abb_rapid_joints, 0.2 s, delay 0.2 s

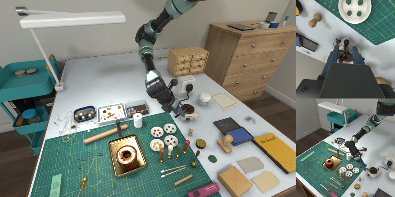R joints 61 52 -140 119 65 -89 47, 96 72 62, -56 -10 -82, 46 -86 -21, 31. Torso joints 675. Camera 400 504 554, -25 -74 -62, -95 31 0
MoveAbsJ [61.4,52.1,-139.6,119.4,64.9,-88.9,47.3], vmax, fine, tool0;
g_MoveTo 30.9;
Set_torso [674.8];

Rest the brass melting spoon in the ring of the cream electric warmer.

MoveAbsJ [59.9,54.6,-129.4,126.9,72.4,-97.3,51.0], vmax, fine, tool0;
g_MoveTo 70.0;
